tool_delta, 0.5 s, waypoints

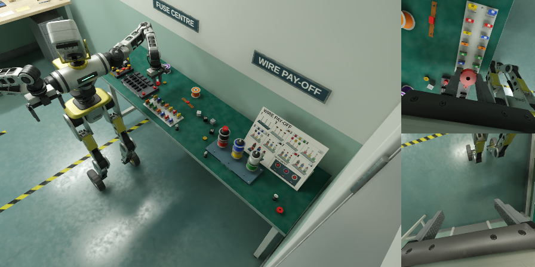R -644 878 839, 0 100 0, 71 0 71, 110. L -231 1101 1342, 0 100 0, -71 0 -71, 32. Base. Camera 1315, 3 77 64, 100 -4 0

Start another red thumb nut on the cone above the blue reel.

R499500500500500500500 L501500500500500500490 B556500499
